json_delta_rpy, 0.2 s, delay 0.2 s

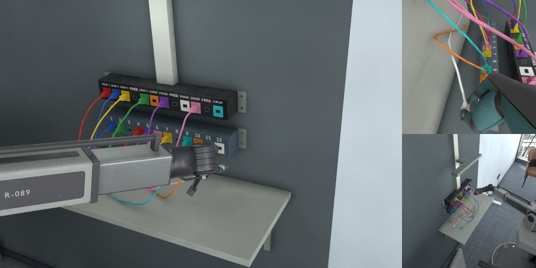R 763 -256 113, 69 -27 -67, 44 90 9, 0, tips 17 38 121, 16 62 122, 7 33 70, -8 29 64, -17 31 57. Base. Camera -254 -810 820, 76 45 -46, 49 -87 -5

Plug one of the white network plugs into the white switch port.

{"arm": {"position": {"x": -0.6, "y": 3.6, "z": 8.7}, "rotation": {"roll": -1.3, "pitch": 0.3, "yaw": 7.3}, "thumb": {"thumb_x": -1.5, "thumb_y": -0.9, "thumb_z": 0.3}}}
